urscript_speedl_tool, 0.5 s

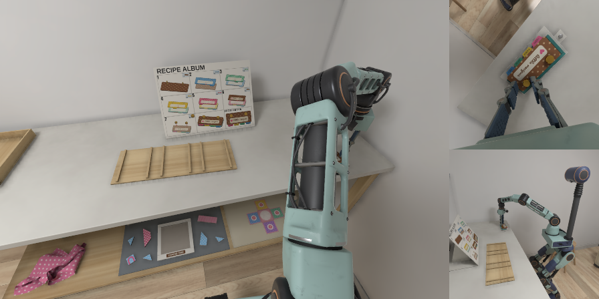R 438 534 578, -1 100 0, -94 -1 33, 34. Base. Camera 579, 0 68 74, 100 0 0

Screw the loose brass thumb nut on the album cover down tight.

speedl(in_tool([0.008, 0.003, -0.078, 0.02, -0.10, 0.00]), a=5)
rq_move(146)
set_base([0.000, 0.000, 0.000])
